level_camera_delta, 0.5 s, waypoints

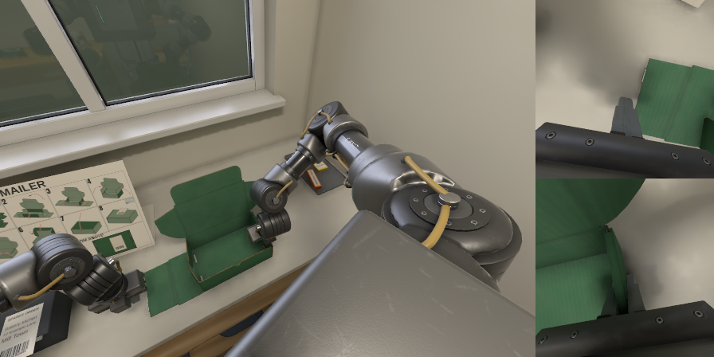R -29 679 408, -21 90 39, 88 0 48, 10. L -369 669 198, -7 99 13, 88 0 48, 0. Base. Camera 1471, 0 71 71, 100 0 0

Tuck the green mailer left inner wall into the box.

R498511503507499504499 L509522514499500500501 B500500500
